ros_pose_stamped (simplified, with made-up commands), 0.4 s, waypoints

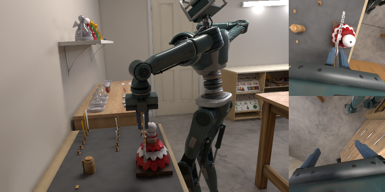R 248 -397 1186, 0 0 -100, 0 100 0, 110. L -33 681 1010, 8 -9 -99, -74 -67 0, 14. Base. Camera -484 1193 1306, 63 -73 -26, -77 -64 -5
right_pose: {position: {x: 0.2483, y: -0.3972, z: 1.1862}, orientation: {x: 0.001, y: 1.000, z: 0.000, w: 0.001}}
right_gripper: {position: 0.1100}
left_pose: {position: {x: -0.0327, y: 0.6814, z: 1.0099}, orientation: {x: 0.912, y: -0.407, z: 0.055, w: 0.025}}
left_gripper: {position: 0.0139}
base: {forward: 0.0000, left: 0.0000, turn_left: 0.000}

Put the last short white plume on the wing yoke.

right_pose: {position: {x: 0.2483, y: -0.3972, z: 1.1856}, orientation: {x: 0.001, y: 1.000, z: 0.000, w: 0.000}}
left_pose: {position: {x: 0.0041, y: 0.6712, z: 1.0370}, orientation: {x: 0.913, y: -0.403, z: 0.057, w: 0.020}}
left_gripper: {position: 0.0199}
base: {forward: 0.0001, left: -0.0001, turn_left: 0.000}
